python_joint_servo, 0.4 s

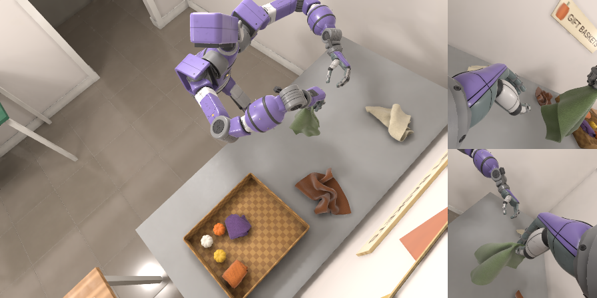R joints 123 32 -62 81 105 -81 -22, 555 -44 337, 2 8 -100, 26 96 8, 2, tips 16 36 125, 20 54 126, 4 52 126, -13 47 122. L joints 89 76 -65 112 109 -21 45, 543 178 230, 9 -90 -42, -100 -10 0, 31, tips 15 -24 124, 21 -70 125, 4 -70 125, -12 -71 122. Torso joints 388. Base. Camera 817 -633 1311, -40 22 -89, 76 62 -19
right.servo_j([2.147, 0.558, -1.086, 1.411, 1.835, -1.416, -0.390])
right.gripper.move(0.002)
right.move_thumb(0.016, 0.036, 0.125)
right.move_index(0.020, 0.054, 0.126)
right.move_middle(0.004, 0.052, 0.126)
right.move_ring(-0.013, 0.047, 0.122)
left.servo_j([1.560, 1.325, -1.131, 1.957, 1.903, -0.368, 0.791])
left.gripper.move(0.031)
left.move_thumb(0.015, -0.024, 0.124)
left.move_index(0.021, -0.070, 0.125)
left.move_middle(0.004, -0.070, 0.125)
left.move_ring(-0.012, -0.071, 0.122)
torso.move(0.388)
base.move(0.000, 0.000, 0.000)

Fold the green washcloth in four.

right.servo_j([2.147, 0.559, -1.086, 1.413, 1.836, -1.416, -0.389])
right.gripper.move(0.000)
right.move_thumb(0.017, 0.055, 0.118)
right.move_index(0.020, 0.042, 0.121)
right.move_middle(0.005, 0.045, 0.123)
left.servo_j([1.561, 1.326, -1.131, 1.958, 1.903, -0.367, 0.792])
left.gripper.move(0.032)
left.move_thumb(0.015, -0.023, 0.125)
left.move_middle(0.004, -0.071, 0.125)
left.move_ring(-0.013, -0.070, 0.122)
base.move(0.000, -0.001, 0.000)
